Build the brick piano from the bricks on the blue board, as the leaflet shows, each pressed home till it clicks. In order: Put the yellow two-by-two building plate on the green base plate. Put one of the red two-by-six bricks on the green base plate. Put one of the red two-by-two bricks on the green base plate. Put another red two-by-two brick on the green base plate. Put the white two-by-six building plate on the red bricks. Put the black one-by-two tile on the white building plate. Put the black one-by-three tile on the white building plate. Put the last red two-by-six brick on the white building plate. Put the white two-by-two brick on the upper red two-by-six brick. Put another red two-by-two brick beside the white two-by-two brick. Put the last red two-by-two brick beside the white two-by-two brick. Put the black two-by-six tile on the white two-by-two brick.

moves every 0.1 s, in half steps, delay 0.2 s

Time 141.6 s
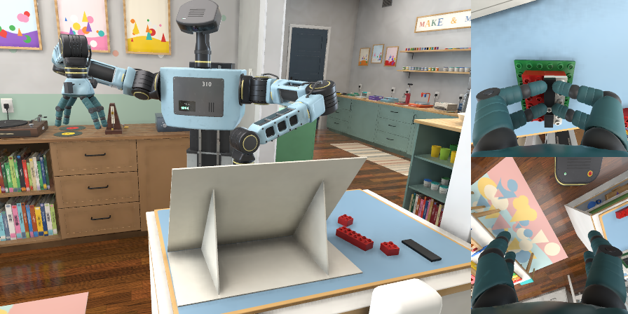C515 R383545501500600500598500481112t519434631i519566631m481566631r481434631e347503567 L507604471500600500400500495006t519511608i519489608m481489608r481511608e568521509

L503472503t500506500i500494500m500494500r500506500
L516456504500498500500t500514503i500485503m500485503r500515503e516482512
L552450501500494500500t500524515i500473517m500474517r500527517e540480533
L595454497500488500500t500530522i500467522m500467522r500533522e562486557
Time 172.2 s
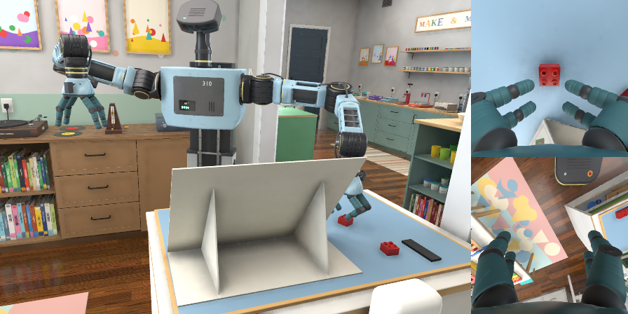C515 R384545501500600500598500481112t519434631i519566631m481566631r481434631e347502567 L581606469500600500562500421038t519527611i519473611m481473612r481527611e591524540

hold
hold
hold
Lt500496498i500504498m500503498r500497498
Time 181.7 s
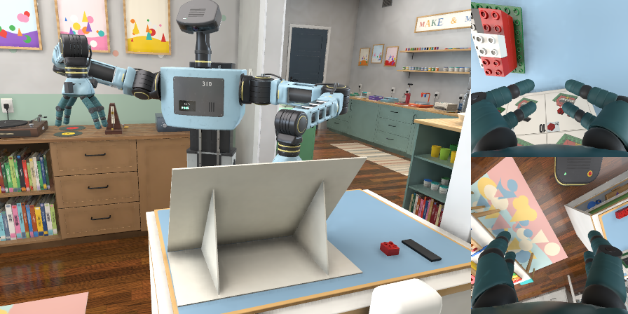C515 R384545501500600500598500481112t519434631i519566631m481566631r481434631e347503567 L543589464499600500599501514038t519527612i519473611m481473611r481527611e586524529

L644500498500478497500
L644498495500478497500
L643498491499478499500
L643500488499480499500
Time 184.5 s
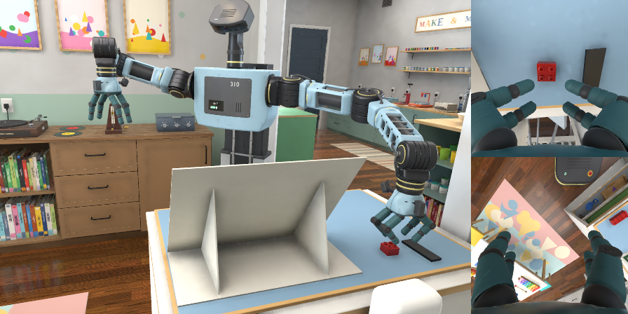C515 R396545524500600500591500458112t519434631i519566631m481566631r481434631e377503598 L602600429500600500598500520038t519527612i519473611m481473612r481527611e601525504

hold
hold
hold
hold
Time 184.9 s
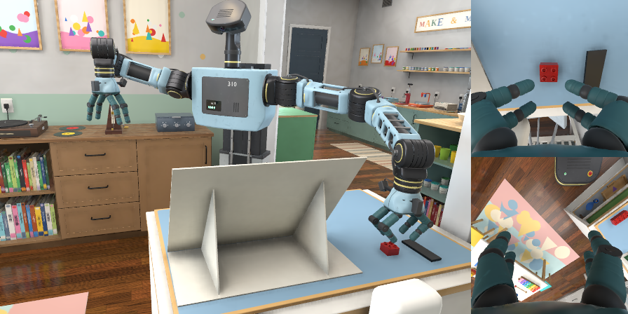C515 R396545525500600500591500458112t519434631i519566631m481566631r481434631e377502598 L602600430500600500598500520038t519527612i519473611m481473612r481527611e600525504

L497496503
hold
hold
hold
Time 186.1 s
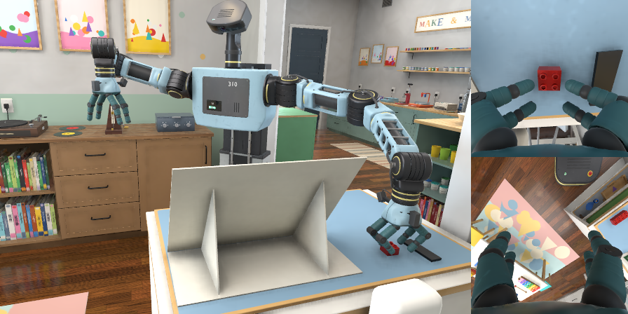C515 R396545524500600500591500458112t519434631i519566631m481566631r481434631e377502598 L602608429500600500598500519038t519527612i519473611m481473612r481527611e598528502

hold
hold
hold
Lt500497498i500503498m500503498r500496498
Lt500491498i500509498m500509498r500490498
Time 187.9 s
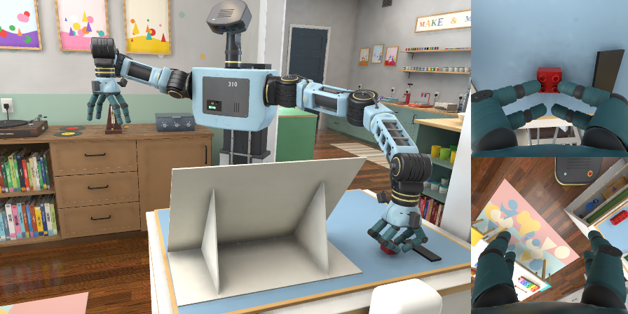C515 R396545524500600500591500458112t519434631i519566631m481566631r481434631e377502598 L602606429500600500598500519020t519518609i519482609m481489606r481509606e599527503

L499482501
hold
hold
hold
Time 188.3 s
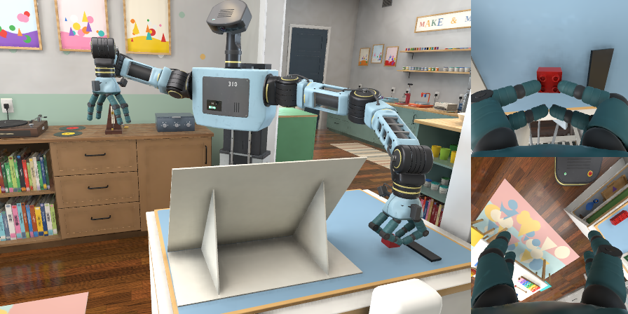C515 R395545525500600500591500458112t519434631i519566631m481566631r481434631e377502598 L601602429500600500598500519020t519518609i519482609m481491605r481508605e600526503

L500478503500502500500
L497456506500508500500
L485440521500524500500
L471438539500540500500
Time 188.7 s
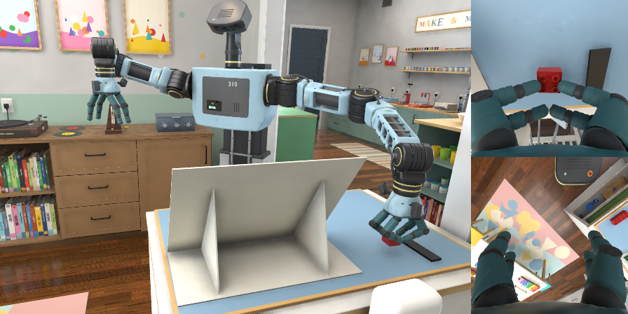C515 R396545524500600500591500458112t519434631i519566631m481566631r481434631e377502598 L601599429500600500598500518020t519518609i519482609m481491605r481508605e601525504

L460444553500554500500
L453454563501562501500
L447468569501566501500
L443478573501572501500
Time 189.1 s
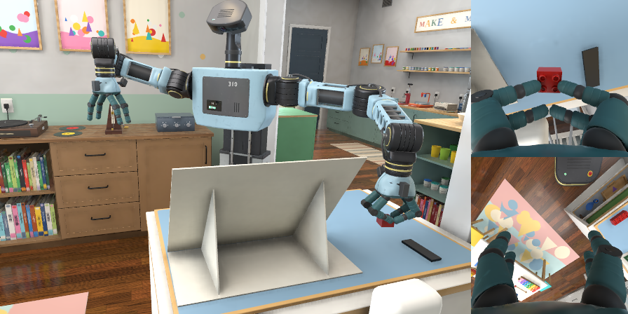C515 R396545525500600500591500458112t519434631i519566631m481566631r481434631e377502598 L595590437501600499599499489020t519518609i519482609m481491605r481508605e607522512

L435488584503588500500t500494497i500510494
L425494594503604500500
L419498597503616500500
L417498595503620503500e516500535
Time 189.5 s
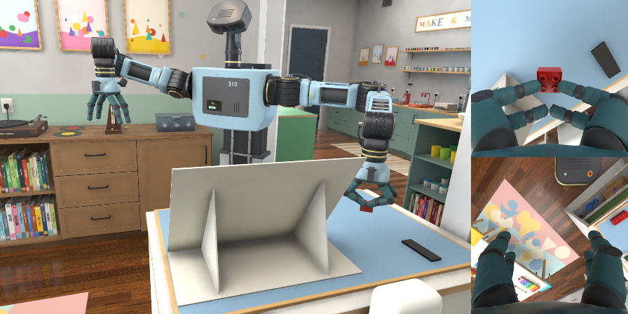C515 R396545524500600501591500458112t519434631i519566631m481566631r481434631e377502598 L584587451501600499581499442020t519518609i519482609m481491605r481508605e612521522

L412500588503620503500e510502521
L408500581504620501500e504502507
L402500572503622500500e497500489
L399500567501622501500e490502476
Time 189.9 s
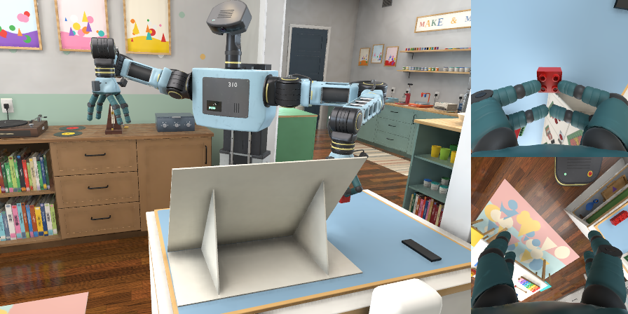C515 R395545525500600500591500458112t519434631i519566631m481566631r481434631e377503598 L569587466500600499521499402020t519518609i519482609m481491605r481508605e614521527

L393500561501622501500e482504461
L391500558501620501500
L382500555501620501500
L375500554501620501500
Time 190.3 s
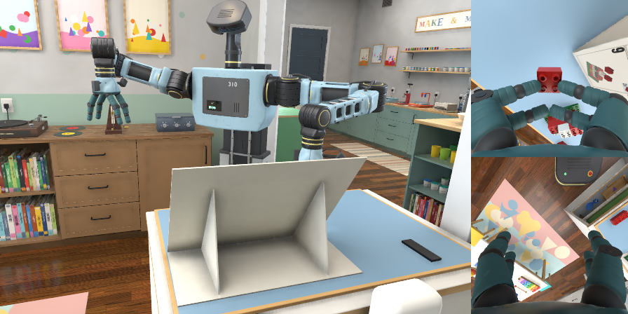C515 R395545525500600500591500458112t519434631i519566631m481566631r481434631e377502598 L550587476500600499449500414020t519518609i519482609m481491605r481508605e612521521

L368500553501614501500
L368502553501604501500e415510398
L380504548501584501500
L402506541501562501500
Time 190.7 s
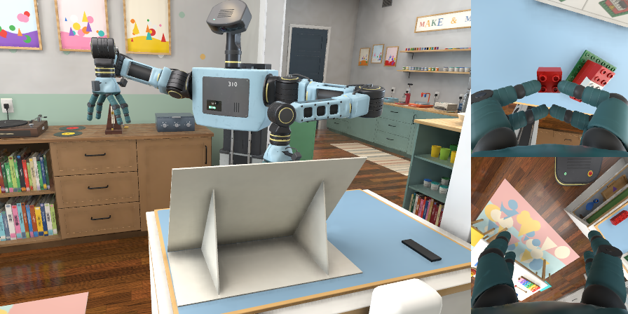C515 R395545525500600500591500458112t519434631i519566631m481566631r481434631e377502598 L528587485501600500406500467020t519518609i519482609m481491605r481508605e601524504

L433510529501536501500
L459514519
L480512509500506503500
L492506506
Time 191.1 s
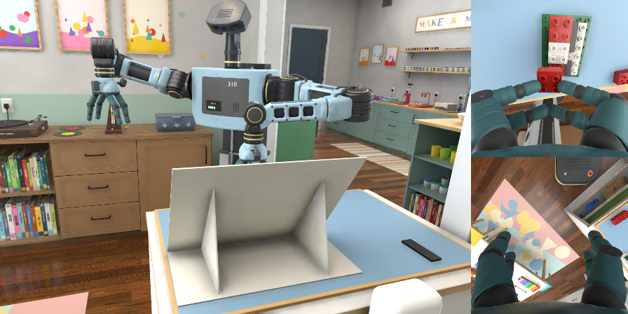C515 R395545525500600500591500458112t519434631i519566631m481566631r481434631e377502598 L513588491501600500400501495020t519518609i519482609m481491605r481508605e589525494

L497502503
hold
hold
hold
hold
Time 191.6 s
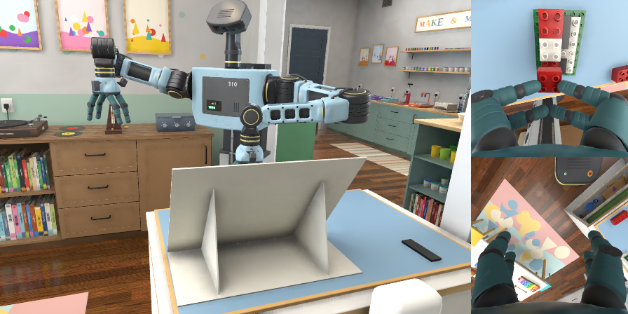C515 R395545525500600500591500458112t519434631i519566631m481566631r481434631e377502598 L512590491500600500400500496020t519518609i519482609m481491605r481508605e588525493

L501500501
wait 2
L503508500
L503514497
L501520499
L500520500
L501522501
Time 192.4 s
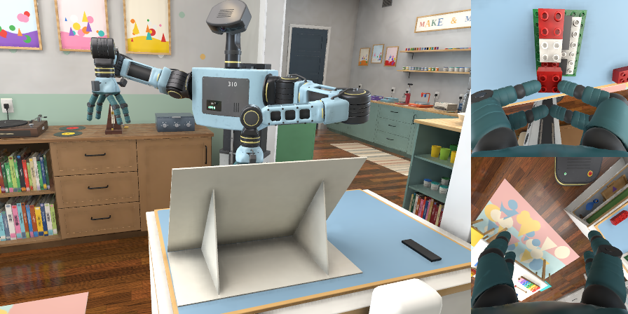C515 R395545525500600500591500458112t519434631i519566631m481566631r481434631e377502598 L512591491500600500400500495020t519518609i519482609m481491605r481508605e588526493

L501520501
L501514499
L501508496
L501506496
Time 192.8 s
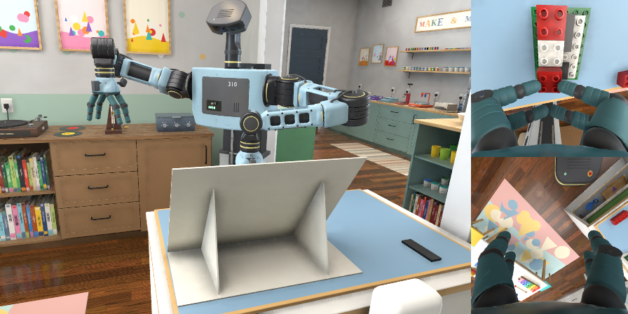C515 R395545525500600500591500458112t519434631i519566631m481566631r481434631e377502598 L512595490500600500400500496020t519518609i519482609m481491605r481508605e588527493

L501506499
hold
L501504501
hold
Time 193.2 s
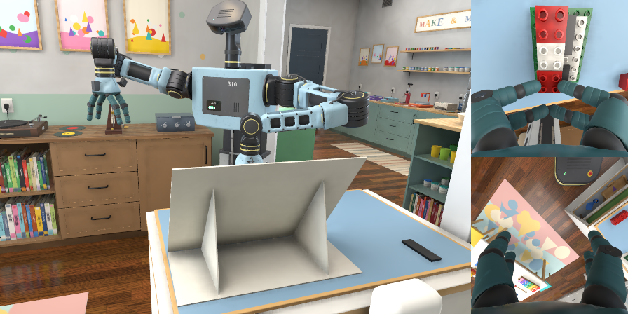C515 R395545525500600500591500458112t519434631i519566631m481566631r481434631e377502598 L512596490500600500400500496020t519518609i519482609m481491605r481508605e588528493

hold
L503510500
L503518500
L503524500
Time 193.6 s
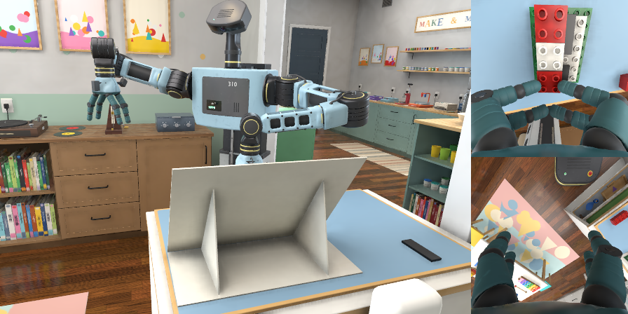C515 R395545525500600500591500458112t519434631i519566631m481566631r481434631e377502598 L512596490500600500400500496020t519518609i519482609m481491605r481508605e588528493

L501524501
L503522500
L503518500
L503510500
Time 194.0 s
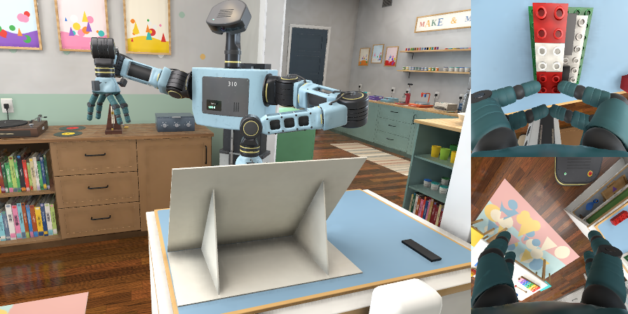C515 R395545525500600500591500458112t519434631i519566631m481566631r481434631e377502598 L512598490500600499400500496020t519517608i519481608m481491605r481508605e587528493

L503500500
hold
L503500500
hold
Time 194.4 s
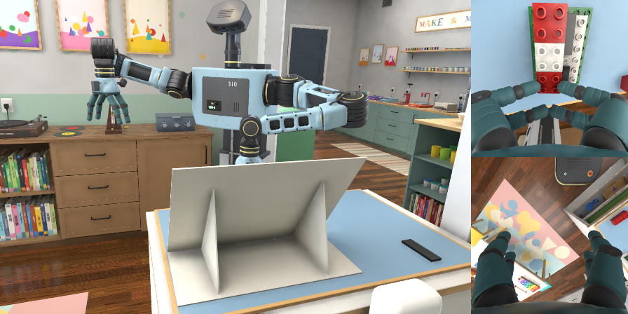C515 R395545525500600500591500458112t519434631i519566631m481566631r481434631e377502598 L512598490500600499400500496020t519517608i519481608m481491605r481508605e587528493

hold
L503500503t500497498i500505498
L501498501t500500499i500500499
L501494501t500502500i500497500m500498500r500502500
L504490501t500504500i500495500m500495500r500505500
L513480498t500508503i500492503m500486503r500515503
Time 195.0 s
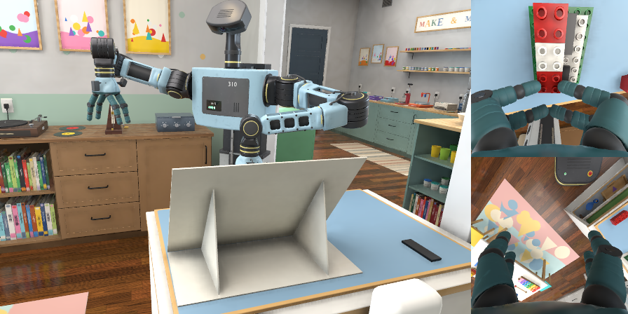C515 R395545525500600500591500458112t519434631i519566631m481566631r481434631e377502598 L512597489500600500400500496020t519518608i519481609m481491605r481508605e587528493

L528472491t500507503i500493503m500485505r500516505
L559472476500498500500t500505502m500488505r500513505
L593478465500496500500i500498501m500493504r500508504
L618488453500494500500m500496502
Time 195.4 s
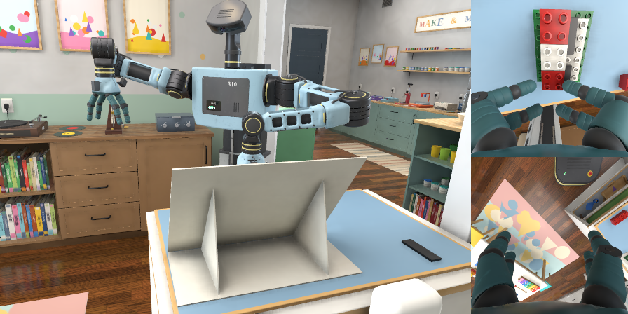C515 R395545525500600500591500458112t519434631i519566631m481566631r481434631e377502598 L515594488500600500400500495035t519526611i519474611m481478609r481521609e592526496

L632492450500494500500
L638496447499492499500
L638498447500492497500
L636500446500490497500
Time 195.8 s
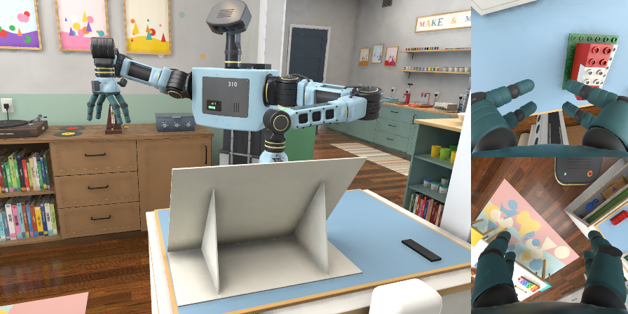C515 R395545525500600500591500458112t519434631i519566631m481566631r481434631e377502598 L536591480499600500400499492038t519527611i519473612m481473611r481527611e607523512

L636500446500490497500
Re500500497 L638500444499488499500e525496555
L638498444499488499500
L635498441499488499500
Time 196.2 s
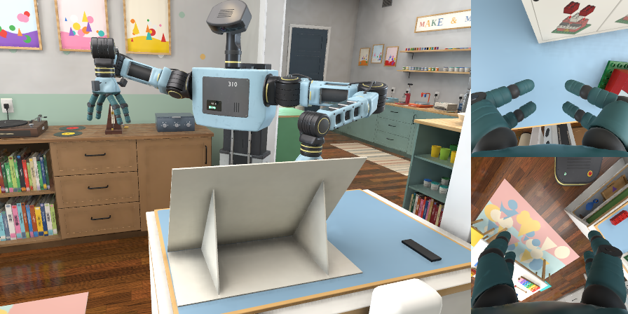C515 R395545525500600500591500458112t519434631i519566631m481566631r481434631e377502598 L560591470499600501401499486038t519527611i519473612m481473611r481527611e614521525

L635500439499490499500
L632500433499490499500
L629500430499490496500
L626498425499490496500
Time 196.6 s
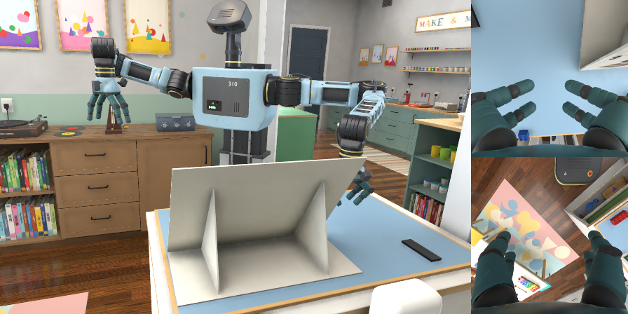C515 R395545525500600500591500458112t519434631i519566631m481566631r481434631e377503598 L584591460499600501402499479038t519527611i519473612m481473611r481527611e615520528

L623500422497490497500
L618508422497492497500
L611516426497492497500
L587534439
